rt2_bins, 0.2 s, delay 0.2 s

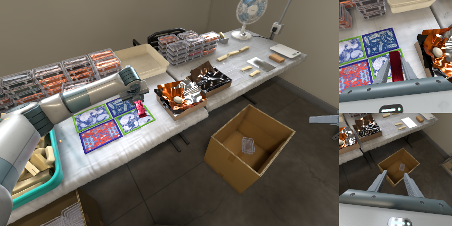R 526 -539 285, 62 -4 -79, -6 -100 0, 62. L 743 208 138, 44 10 -89, 42 -90 11, 42. Base. Head 3 48. Camera 134 3 739, 66 3 -75, 5 -100 0

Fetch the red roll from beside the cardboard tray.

0 128 128 128 128 128 128 131 107 153 148 131 128 115 175 128 128 128 128 128
